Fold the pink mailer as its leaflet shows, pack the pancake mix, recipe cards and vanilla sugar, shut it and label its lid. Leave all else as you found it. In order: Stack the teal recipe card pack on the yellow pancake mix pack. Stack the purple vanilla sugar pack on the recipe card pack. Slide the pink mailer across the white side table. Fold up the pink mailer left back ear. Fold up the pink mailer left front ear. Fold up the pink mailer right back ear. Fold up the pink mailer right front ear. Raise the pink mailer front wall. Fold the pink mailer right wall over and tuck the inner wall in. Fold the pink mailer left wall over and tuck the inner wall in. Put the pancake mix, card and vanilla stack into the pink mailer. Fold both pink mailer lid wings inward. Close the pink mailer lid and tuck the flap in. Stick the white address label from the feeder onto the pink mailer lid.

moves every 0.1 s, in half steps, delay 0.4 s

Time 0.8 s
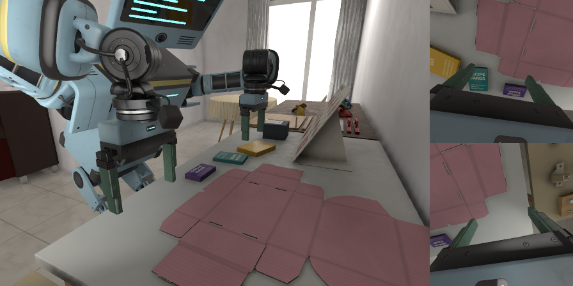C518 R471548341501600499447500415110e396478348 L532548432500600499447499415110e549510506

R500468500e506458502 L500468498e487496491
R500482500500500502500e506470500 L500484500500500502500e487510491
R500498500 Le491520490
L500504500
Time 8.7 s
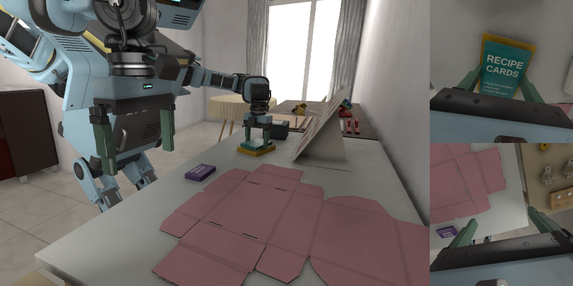C518 R471534341500600499447500415110e396462350 L546576488500600500568500427080e540520565

hold
L500480500
L498458496500504500500
L485446483500524500500
L466450464500550500500
L447462443500578500500e525492439
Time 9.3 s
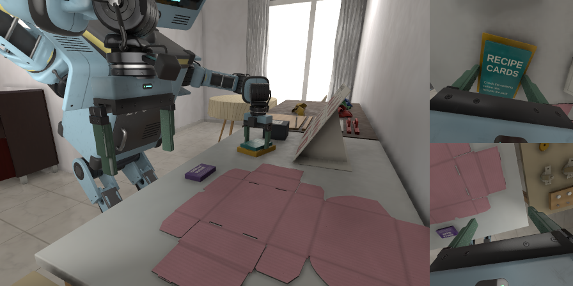C518 R471534341500600499447500415110e396462350 L546576488500600500568500427091e540520565

L432474430500596502500e528496420
L426480424500606502500e527498406
L426482424500608502497
L428484424500608500500
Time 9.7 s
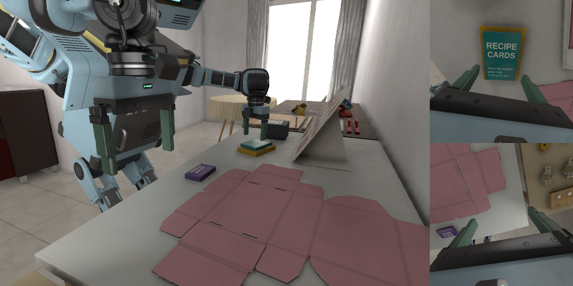C518 R471534341500600499447500415110e396462350 L541565483501600500547500412091e542518561

L426486424498606500497
L426492424498606502500
L428498424500606502497e494494394
L428504424500606500500
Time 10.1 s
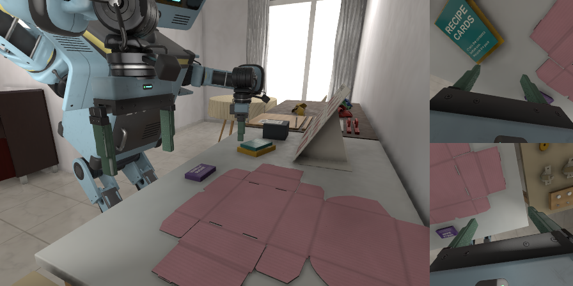C518 R471534341500600499447500415110e397462350 L526561467500600501471501404088e548517542

L428506424500608500497
L428506426500608502500
L430506428498604502497
L441506439498586502500
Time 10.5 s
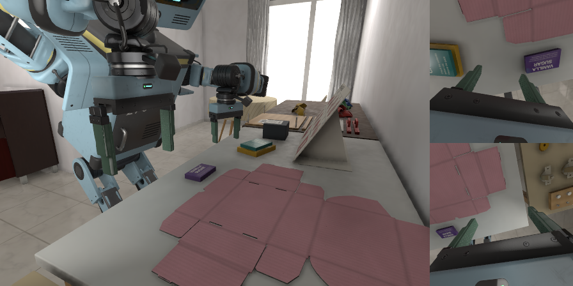C518 R471534341500600499447499415110e397462350 L510560450500600500412500453082e548517519

L456504454498564500497e475492445
L477502475498536500500
L494500492500514500497
L500500500500502500500
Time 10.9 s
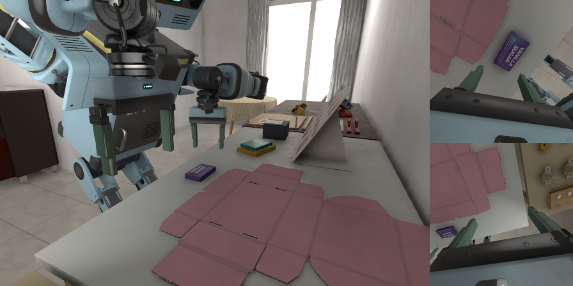C518 R471534341500600499447500415110e397462350 L495561434500600500404500528076e542517497

hold
hold
L500524500
L498550500500502500500
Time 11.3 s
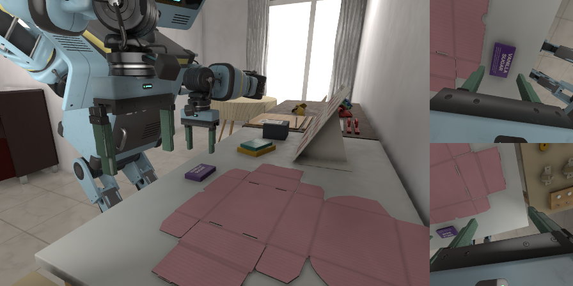C518 R471534341500600499447500415110e397462350 L490562430500600500413500550070e539516489

L496562502
L498560502
L498556502
L500548500
L500534500
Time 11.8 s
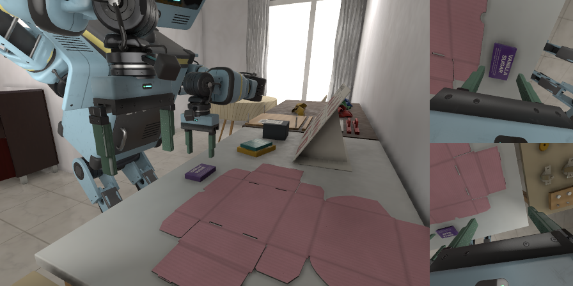C518 R471534341500600499447500415110e397462350 L490567430500600500413500550070e538519490

L500522500500502500497
hold
L498504500500500500497
L500500500500500500497
